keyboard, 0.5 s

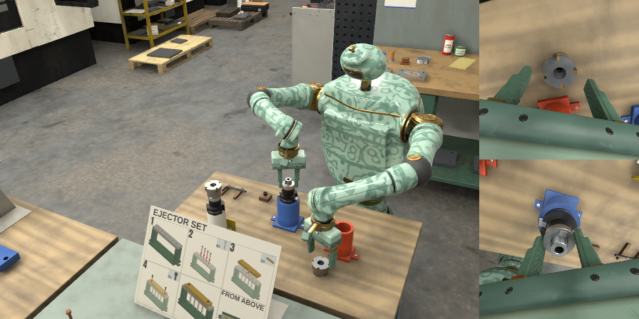R 115 862 1254, -1 100 0, -100 -1 1, 43. L 193 968 1007, 0 100 -2, -58 2 81, 80. Base. Camera 1035, -3 52 86, 100 6 0

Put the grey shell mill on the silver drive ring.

R> a1 z18 L> a1 f32 e1 x40
